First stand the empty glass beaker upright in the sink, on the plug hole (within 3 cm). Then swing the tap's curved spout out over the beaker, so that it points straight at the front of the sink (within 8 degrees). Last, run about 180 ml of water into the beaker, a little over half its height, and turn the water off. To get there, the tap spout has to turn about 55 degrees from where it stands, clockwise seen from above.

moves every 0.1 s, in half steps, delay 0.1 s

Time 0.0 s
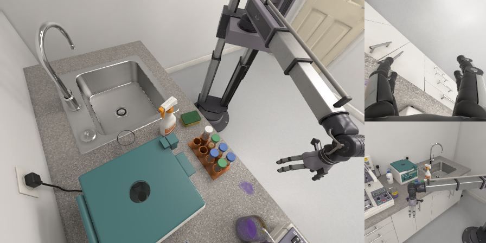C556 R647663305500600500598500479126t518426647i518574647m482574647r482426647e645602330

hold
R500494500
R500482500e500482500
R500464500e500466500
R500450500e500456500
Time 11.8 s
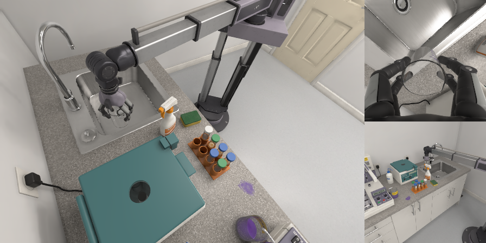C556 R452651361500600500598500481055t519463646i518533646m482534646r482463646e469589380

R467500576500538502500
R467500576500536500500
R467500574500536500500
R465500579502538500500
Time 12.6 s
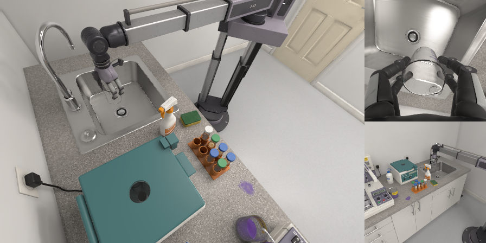C556 R437651393500600500573500432055t519463646i518533646m482534646r482463646e457589410

R472500564500532500500
R477500552500526500500
R483500539500518500500
R488500529500514500500
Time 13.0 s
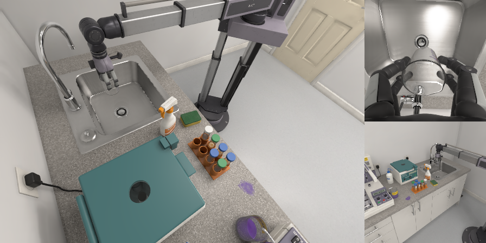C556 R431651407500600500556500417055t519463646i518533646m482534646r482463646e452589420

R493500517
hold
hold
hold
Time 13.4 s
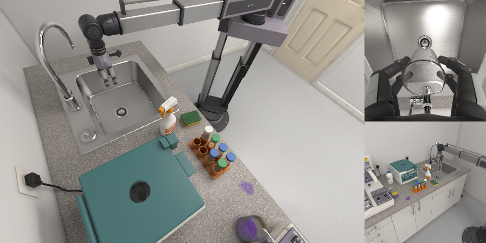C556 R430651409500600500553500415055t519463646i518533646m482534646r482463646e452589422

R500502500
R500510500e502510498
R500520500e502520498
R500530500e502530500
R500540500e500538500
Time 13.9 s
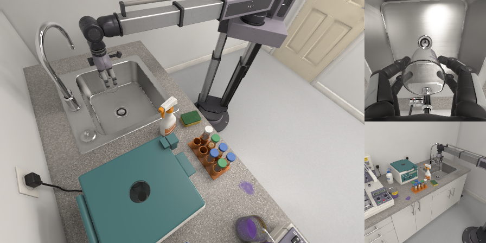C556 R430655409500600500553500415055t519463646i518533646m482534646r482463646e452593422

R500548500e500544500
R500558500e502546500
R500558500e502544500
R500556500e502544500
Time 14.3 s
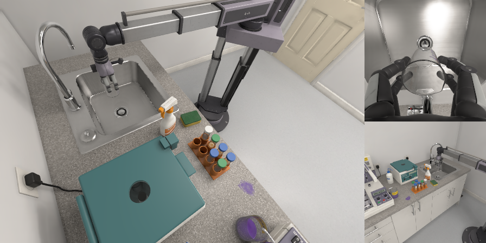C556 R430665409500600500553500415055t519463646i518533646m482534646r482463646e452603422

R500558500e502544500
R500558500e502546500
R500558500e502546500
R500556500e502546500
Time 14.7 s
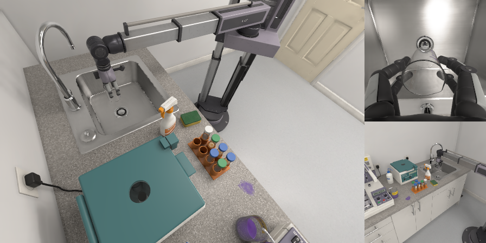C556 R430673409500600500553500415055t519463646i518533646m482534646r482463646e452613422

R500558500e502544500
R500558500e502544500
R502556500e502544500
R502560500e502546500
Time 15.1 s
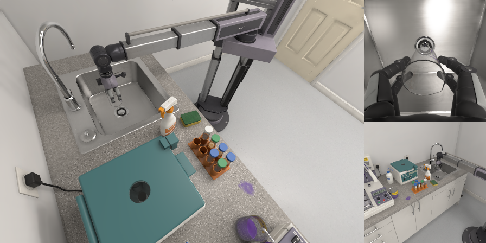C556 R430683409500600500553500415055t519463646i518533646m482534646r482463646e452623422

R500558500e500546500
R498556500e500544500
R500558502e500544500
R500558502e500546500
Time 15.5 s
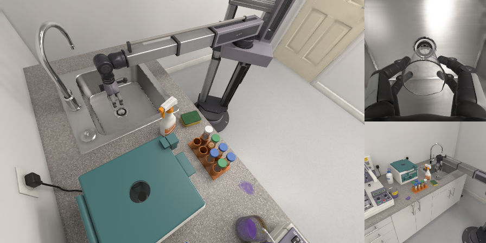C556 R430693408500600500553500415055t519463646i518533646m482534646r482463646e452633422

R500556500e500546500
R500554500e500544498
R500548500e500544498
R500538500e500538498
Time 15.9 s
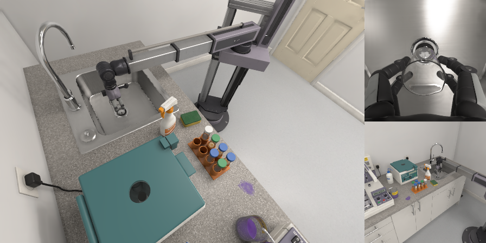C556 R431705409500600500553500415055t519463646i518533646m482534646r482463646e452643422

R500522500e500522498
Ri501485497m501484497r501519497
Ri500484497m500483497
hold
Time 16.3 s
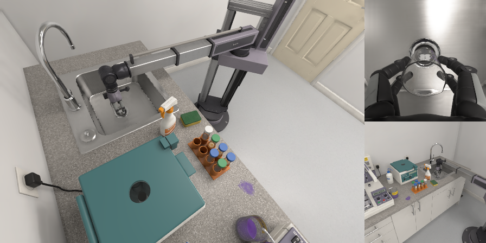C556 R431707409500600500553500415054t519463646i518533646m482534646r482463646e452646422

hold
Rt500505500i500492499m500492499r500509499
Rt500501500i500500501m500499500r500501500
Rt500499500i500501500m500501500r500499500
Rt500498500i500501500m500501500r500499500
R500500500500502500500t500498500i500502500m500502500r500498500
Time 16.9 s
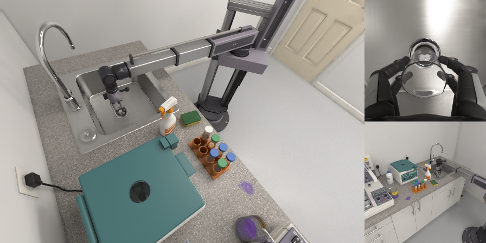C556 R431707409500600500553500415058t519461646i518535646m482536646r482462646e452646422

Rt500497500i500502500m500503500r500498500
Rt500492500i500512500m500511500r500491500
Rt500488500i500516500m500515500r500487500
Rt500491500r500489500
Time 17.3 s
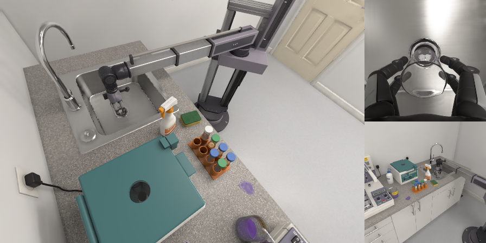C556 R431707409500600500552500415080t519451646i518547646m482547646r482452646e452646422

Ri500507500m500507500r500494500
hold
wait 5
R500498500
R500488500e500488500
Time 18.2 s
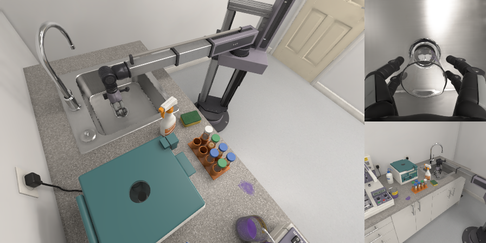C556 R431707409500600500552500415086t519449646i518551646m482551646r482449646e452646422

R500476500e500476500
R500462500e500464500
R500450500e500456500
R500440500e500454500
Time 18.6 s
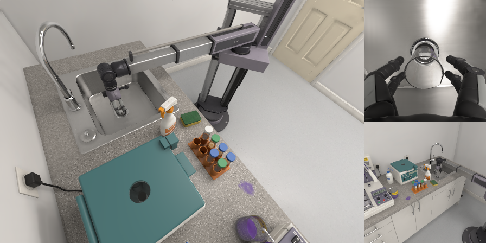C556 R431700409500600500552500415086t519449646i518551646m482551646r482449646e452639422

R500440500e500454500
R500442500e500454500
R500442500e500456500
R500440500e500454500
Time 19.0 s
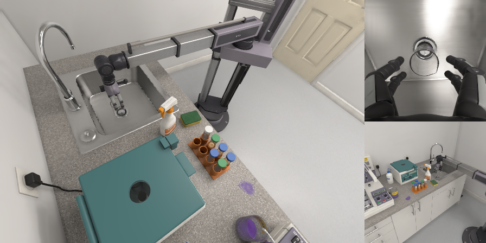C556 R431690409500600500552500415086t519449646i518551646m482551646r482449646e452629422

R500444500e500456500
R500444500e500456500
R500442500e500456500
R500442500e500454500
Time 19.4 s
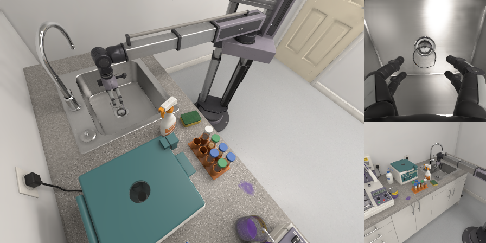C556 R431680409500600500552500415086t519449646i518551646m482551646r482449646e452619422

R500442500e500456500
R500448500e500456500
R500458500e500458500
R500474500e500474500
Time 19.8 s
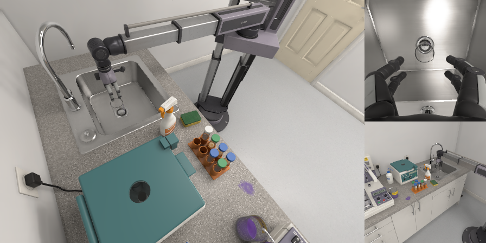C556 R431671409500600500552500415086t519449646i518551646m482551646r482449646e452609422

hold
hold
R498502504494504496500t500505500i500497500m500497500r500504500
R495498508487508493500t500511500i500492500m500491500r500509500
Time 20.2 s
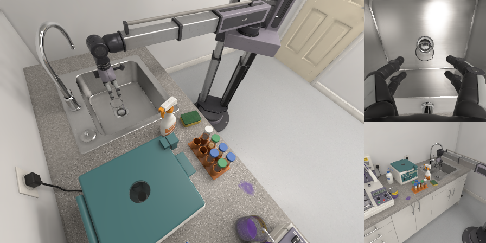C556 R430669409502600497551497414083t519451646i518550646m482550646r482450646e451608423

R491496513483512489500t500514500i500487500m500487500r500513500
R491494515479514485500t500509500i500488500m500487500r500513500
R489492519477518484500i500495500m500495500r500505500
R488488523475522482500t500502500i500495500m500495500r500504500
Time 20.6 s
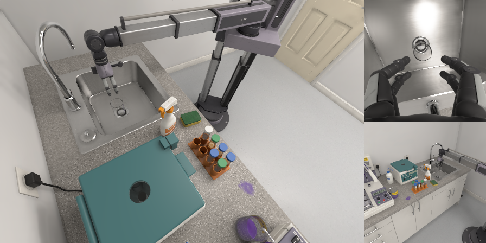C556 R429668411510598484541481411060t519462646i518539646m482538646r482462646e445608434

R488484523477524482500t500503500i500495500m500495500r500505500
R488482525477524482500t500501500i500498500m500498500r500502500
R486480527479526479500t500503500i500495500m500495500r500505500
R484478529481528479500t500500501i500501500m500501500r500499500
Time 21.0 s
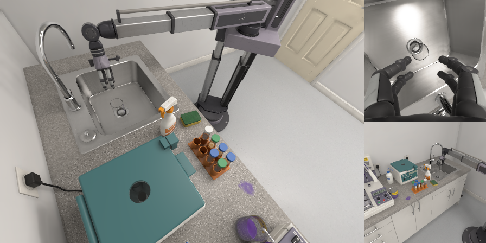C556 R426664417519591463518460410053t519465646i518534646m482534646r482466646e438608448

R484478531483528479500
R484476533482528477500i500502500
R482476535484528477500
R482476535486528477500
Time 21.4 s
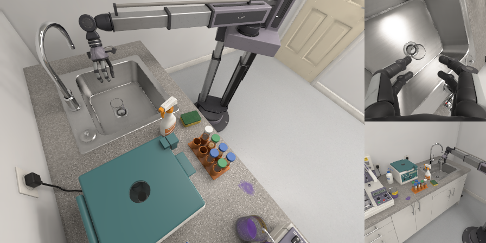C556 R422659424524582449492449414056t519464647i518536646m482536646r482464646e432608462

R482474535484528477500
R480472535485528479500
R478472536487528479500
R478470538486528477500
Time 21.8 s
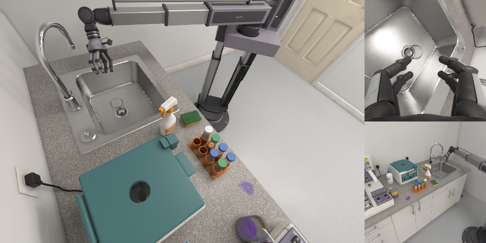C556 R418653431525573436466444424056t519464647i518536646m482536646r482464646e427608476

R478468536486528477500
R476468538484528477500
R478468534485528479500
R476468534485528479500
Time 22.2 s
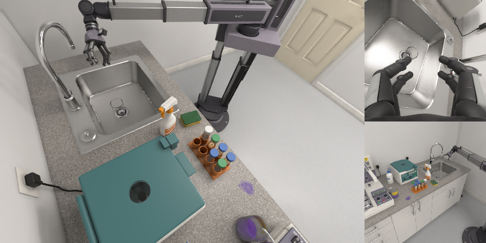C556 R414646437522562425445444438056t519464647i518536646m482536646r482464646e425608489

R476466532485528479500
R474466532482528477500
R476464528482526477500
R474464526483526479500
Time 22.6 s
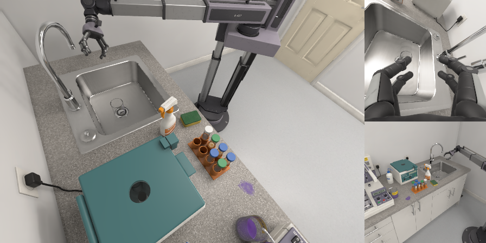C556 R407638444514548413423450460056t519464647i518536646m482536646r482464646e424608500

R473464520485526479500
R473464518484528477500
R473464512482526475500
R474466506482524475500
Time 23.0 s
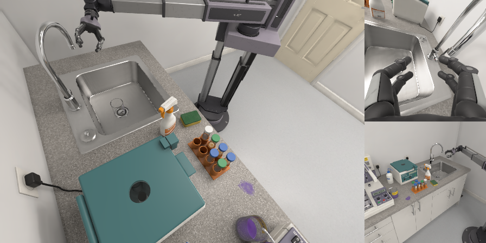C556 R401630447504536407410461482056t519464647i518536646m482536646r482464646e424608507

R474468498482524475500
R475468492482526477500
R475468482482526475500
R476470472482522475500
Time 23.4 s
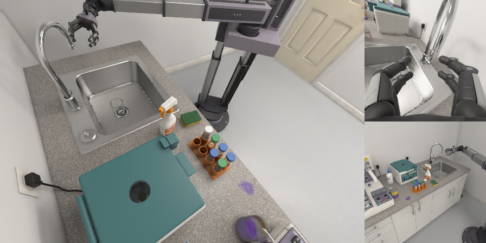C556 R396623444492525403403478502056t519464647i518536646m482536646r482464646e425608508

R477472459482520475500
R481476451484520477500
R486480447487516481500
R491484451489512485500
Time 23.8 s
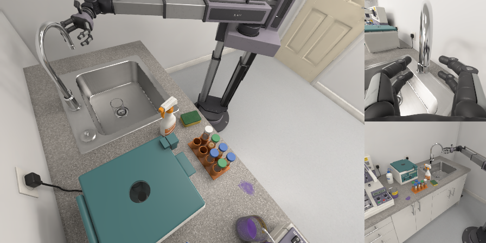C556 R392618434483517403401494516056t519464647i518536646m482536646r482464646e426608499

R493488458491510489500
R494492470493506492500
R497494484
hold
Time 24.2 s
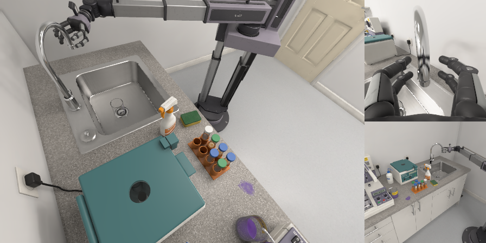C556 R391617429481514403402500520056t519464647i518536646m482536646r482464646e427608493

hold
R502500500500502500500
hold
R500500500500500500500
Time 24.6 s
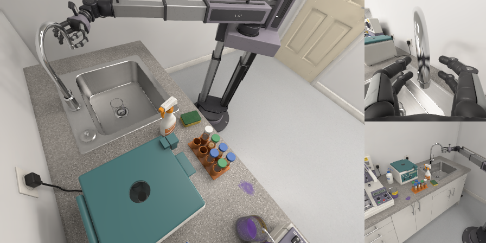C556 R391617428480514403402500520056t519464647i518536646m482536646r482464646e428608493

Rt500504499i500497500m500497500r500502500
Rt500509499i500492500m500492500r500508500
Rt500513499i500488500m500488500r500512500
Rt500512500i500488500m500488500r500511500
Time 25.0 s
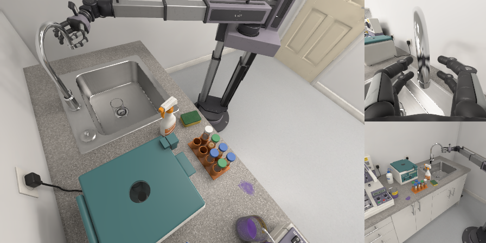C556 R391617429480514403402500520041t519472646i518530647m482530646r482470646e427608493

Rt500510500i500488500m500489500r500511500
Rt500504500i500495500m500496500r500506500
Rt500503500i500495500m500496500
Rt499500500i500499500m500499500
